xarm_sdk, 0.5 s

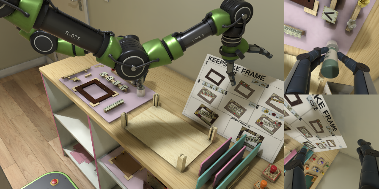R 722 -590 327, 61 -35 -71, 61 -36 71, 126, tips 0 -75 146, 12 74 147, -12 74 147. L 620 -134 91, 1 0 -100, 97 23 1, 19, tips 0 20 145, 12 -16 146, -12 -17 146. Base. Camera -78 -876 769, 56 58 -60, 73 -69 1
right.set_servo_cartesian([721.7, -589.8, 327.2, 135.1, 0.0, 59.9])
right.set_gripper_position(850)
right.move_thumb(0.0, -74.9, 145.6)
right.move_index(11.5, 73.7, 146.7)
right.move_middle(-11.5, 73.7, 146.7)
left.set_servo_cartesian([620.5, -133.6, 90.7, 179.7, 0.0, 103.5])
left.set_gripper_position(130)
left.move_thumb(0.0, 20.1, 144.5)
left.move_index(11.5, -15.8, 146.1)
left.move_middle(-11.5, -16.9, 146.0)
base.move(0.0, 0.0, 0.0)

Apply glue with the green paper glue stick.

right.set_servo_cartesian([721.3, -589.8, 327.3, 135.1, 0.0, 59.9])
right.move_index(11.5, 73.6, 146.8)
right.move_middle(-11.5, 73.6, 146.8)
left.set_servo_cartesian([595.8, -93.2, 124.6, 179.7, 0.0, 106.4])
left.set_gripper_position(29)
left.move_thumb(0.0, 2.5, 137.9)
left.move_index(11.5, -2.0, 140.4)
left.move_middle(-11.5, -2.0, 140.1)
base.move(-0.1, 0.2, 0.0)
